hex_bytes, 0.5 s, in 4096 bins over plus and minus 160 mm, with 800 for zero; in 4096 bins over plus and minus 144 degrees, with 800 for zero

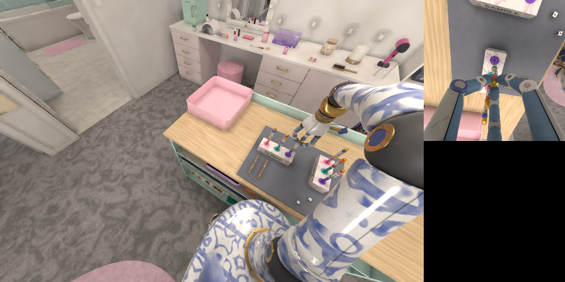R 403 526 358, 0 100 1, -80 1 -61, 14, tips 0 -15 147, 12 7 147, -14 8 147. Base. Camera 716, 0 83 56, 100 0 0

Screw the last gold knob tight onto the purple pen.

80080080080080081CFFF8008337E77C57E27E583C7DE7E4800800800
